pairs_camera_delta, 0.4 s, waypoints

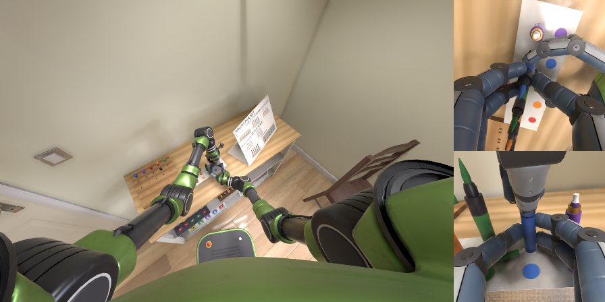R -88 92 980, -59 -62 52, 81 -50 32, 8, tips 0 -13 145, 12 12 146, -12 12 145. L -88 66 944, -9 46 88, 68 68 -28, 4, tips 0 10 144, 12 -12 146, -12 -10 145. Base. Camera 939, 0 -54 -84

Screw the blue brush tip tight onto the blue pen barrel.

R: position x=-1 y=+1 z=+0 rotation rx=-0.2 ry=-0.1 rz=+0.6 grip=-8 thumb thumb_x=+0 thumb_y=+22 thumb_z=-11 index index_x=+0 index_y=-19 index_z=-9 middle middle_x=+0 middle_y=-17 middle_z=-8 | L: position x=-1 y=-2 z=+0 rotation rx=-0.3 ry=-4.8 rz=-6.3 grip=+10 thumb thumb_x=+0 thumb_y=+5 thumb_z=+0 index index_x=+0 index_y=-6 index_z=+0 middle middle_x=+0 middle_y=-5 middle_z=+0 | base forward=+0 left=+0 turn_left=+0.0
